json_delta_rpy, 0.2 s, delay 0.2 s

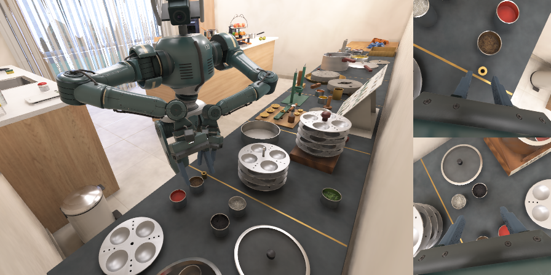R 512 -270 926, 47 -2 -88, -6 -100 0, 76. L 376 -160 829, 21 -36 -91, -86 -50 0, 42. Base. Camera 925 -500 1350, -72 46 -52, 58 81 -7

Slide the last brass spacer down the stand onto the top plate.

{"right": {"position": {"x": -2.7, "y": -31.0, "z": -3.4}, "rotation": {"roll": 0.2, "pitch": -0.1, "yaw": -8.1}}}
